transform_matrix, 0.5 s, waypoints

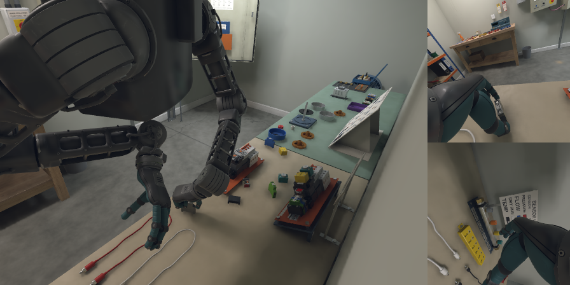R 34 -193 213, -34 -61 -72, 89 -45 -4, 96, tips 15 -12 123, 21 106 124, 4 106 125, -13 107 122. L 54 74 38, 0 26 -97, 100 2 0, 36, tips 15 -12 125, 16 -81 126, 6 -43 73, -10 -40 65. Base. Camera 284 -536 687, -19 84 -51, 97 24 2
right matrix: 0.293 0.894 -0.338 0.034 0.655 -0.445 -0.610 -0.193 -0.697 -0.043 -0.716 0.213; gripper: 0.096; thumb: 0.015 -0.012 0.123; index: 0.021 0.106 0.124; middle: 0.004 0.106 0.125; ring: -0.013 0.107 0.122
left matrix: -0.015 1.000 -0.005 0.054 0.966 0.016 0.258 0.074 0.258 -0.001 -0.966 0.038; gripper: 0.036; thumb: 0.015 -0.012 0.125; index: 0.016 -0.081 0.126; middle: 0.006 -0.043 0.073; ring: -0.010 -0.040 0.065
base: 0.000 0.000 0.000

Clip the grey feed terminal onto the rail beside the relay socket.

right matrix: 0.293 0.894 -0.338 0.034 0.655 -0.446 -0.610 -0.193 -0.696 -0.043 -0.716 0.213
left matrix: -0.016 1.000 -0.003 0.055 0.966 0.016 0.257 0.074 0.257 0.001 -0.966 0.034; gripper: 0.045; thumb: 0.015 -0.007 0.125; index: 0.015 -0.087 0.126; middle: 0.006 -0.044 0.074; ring: -0.010 -0.040 0.066
